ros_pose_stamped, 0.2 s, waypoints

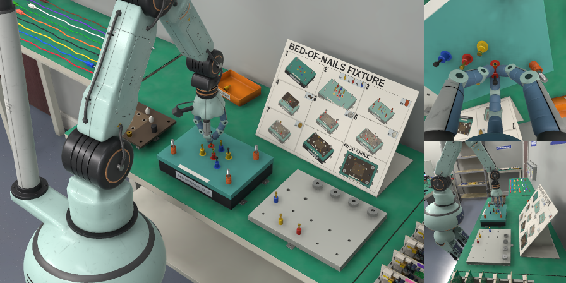R 387 41 894, 0 0 -100, 84 54 0, 6, tips 0 -11 146, 9 5 146, -10 5 146. Base. Camera -673 -949 2081, 56 52 -64, 65 -76 -5
pose: {position: {x: 0.3871, y: 0.0406, z: 0.8938}, orientation: {x: 0.481, y: 0.877, z: 0.000, w: 0.001}}
gripper: {position: 0.0056}
thumb: {thumb_x: 0.0000, thumb_y: -0.0107, thumb_z: 0.1459}
index: {index_x: 0.0087, index_y: 0.0053, index_z: 0.1462}
middle: {middle_x: -0.0103, middle_y: 0.0054, middle_z: 0.1462}
base: {forward: 0.0000, left: 0.0000, turn_left: 0.000}

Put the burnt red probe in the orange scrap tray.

pose: {position: {x: 0.3870, y: 0.0399, z: 0.9104}, orientation: {x: 0.481, y: 0.877, z: 0.001, w: 0.000}}
gripper: {position: 0.0000}
thumb: {thumb_x: 0.0000, thumb_y: -0.0001, thumb_z: 0.1404}
index: {index_x: -0.0073, index_y: -0.0022, index_z: 0.1362}
middle: {middle_x: 0.0058, middle_y: -0.0031, middle_z: 0.1361}
base: {forward: -0.0002, left: 0.0000, turn_left: 0.000}
